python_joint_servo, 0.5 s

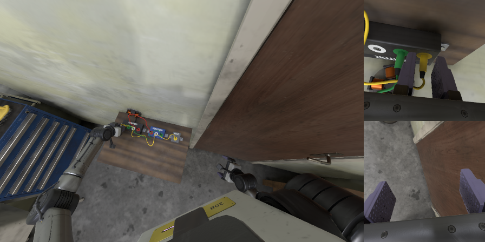R joints -58 -6 10 129 21 -46 106, 116 -250 83, 48 9 -87, 72 -61 33, 94. L joints 37 38 -63 69 61 -38 -11, 584 282 63, 41 -28 -87, 57 82 0, 26. Torso joints 639. Base. Camera 210 -20 856, 32 -12 -94, -36 -93 0
right.servo_j([-1.006, -0.108, 0.174, 2.257, 0.364, -0.800, 1.846])
right.gripper.move(0.094)
left.servo_j([0.653, 0.666, -1.102, 1.198, 1.068, -0.667, -0.186])
left.gripper.move(0.026)
torso.move(0.639)
base.move(0.000, 0.000, 0.000)

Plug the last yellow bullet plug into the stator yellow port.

right.servo_j([-1.005, -0.107, 0.175, 2.258, 0.365, -0.801, 1.846])
left.servo_j([0.585, 0.857, -1.069, 1.506, 0.995, -0.724, -0.027])
